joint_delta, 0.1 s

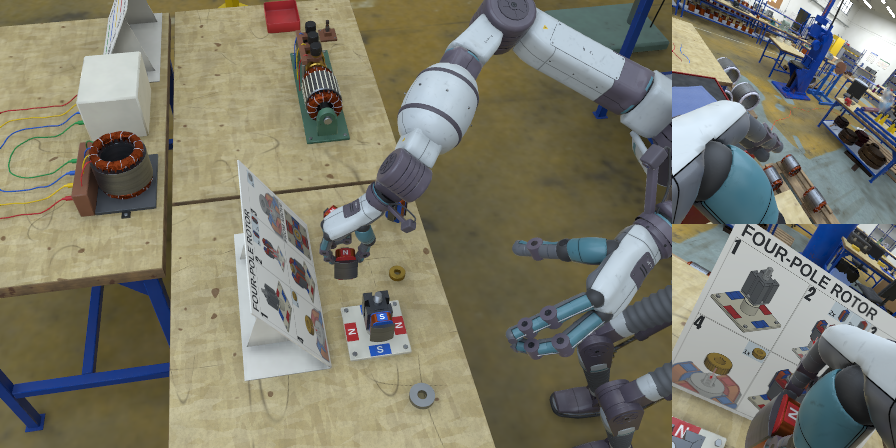R joints 146 29 -119 94 75 -58 75, 860 -62 176, -1 0 -100, 100 -5 -1, 22, tips 21 29 153, 23 87 154, 9 56 78. L joints 33 132 28 124 -104 67 -26, 669 323 576, 81 -27 -52, -30 -95 3, 119, tips 21 14 152, 30 -130 154, 6 -130 154. Torso joints 384. Base. Camera 963 770 1267, -6 -65 -76, -100 10 0

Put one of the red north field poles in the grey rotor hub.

R508465500489501429602485t503528492i504471491m500500500 L502498499502500500500500 B500500500
